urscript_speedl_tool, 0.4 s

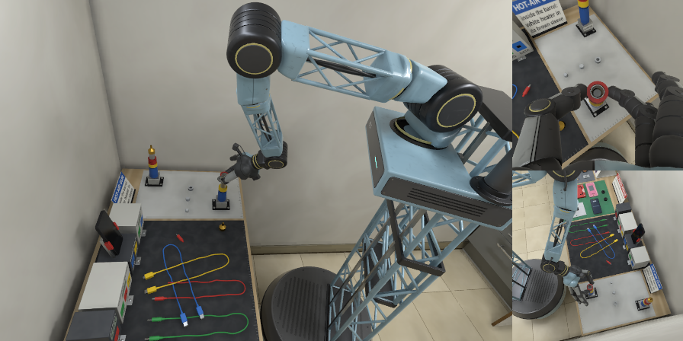R -4 781 899, -61 72 32, 46 0 89, 30, tips 0 -28 176, 30 95 176, 0 26 178, -30 95 176. Camera 1752, 10 63 77, 99 -16 0

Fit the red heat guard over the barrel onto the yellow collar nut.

speedl(in_tool([-0.054, 0.000, 0.056, 0.00, 0.00, 0.00]), a=5)
rq_move(229)
set_thumb([0.000, 0.000, 0.000])
set_index([0.000, 0.000, 0.000])
set_middle([0.000, 0.000, 0.000])
set_ring([0.000, 0.000, 0.000])
